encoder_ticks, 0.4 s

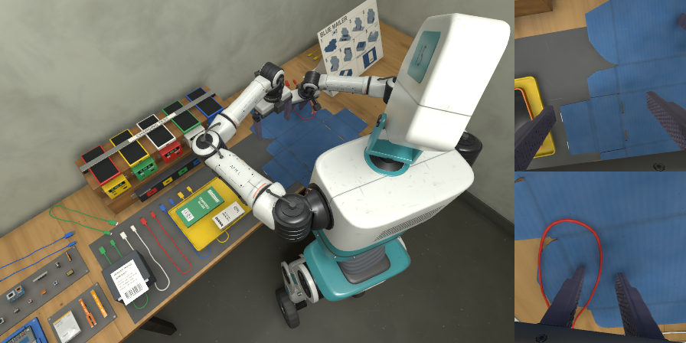R joints 77 15 -93 61 -116 65 -125, 656 -104 20, 37 -1 -93, 4 100 0, 44. L joints 82 25 -75 90 -96 98 81, 492 84 158, 2 -7 -100, 30 -95 7, 128. Torso joints 386. Base. Camera -178 415 1049, 49 -19 -85, -38 -93 -1
2925,2221,993,2748,724,2790,630,44,2983,2333,1199,3073,951,3164,2969,128,386,0,0,2048

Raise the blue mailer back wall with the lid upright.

2925,2221,993,2748,724,2790,630,36,2983,2333,1199,3073,951,3164,2969,128,386,0,0,2048
